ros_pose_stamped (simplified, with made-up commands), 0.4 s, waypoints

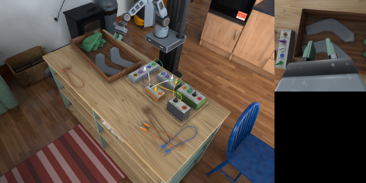R 647 5 243, 69 17 -71, 25 -97 1, 34. Base. Camera 1509 1168 1171, -46 -48 -74, -73 68 1
pose: {position: {x: 0.6466, y: 0.0055, z: 0.2429}, orientation: {x: -0.916, y: -0.117, z: -0.381, w: 0.045}}
gripper: {position: 0.0339}
base: {forward: 0.0000, left: 0.0000, turn_left: 0.000}

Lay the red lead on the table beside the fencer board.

pose: {position: {x: 0.6476, y: 0.0052, z: 0.2425}, orientation: {x: -0.916, y: -0.119, z: -0.381, w: 0.044}}
base: {forward: 0.1121, left: 0.0000, turn_left: -0.001}
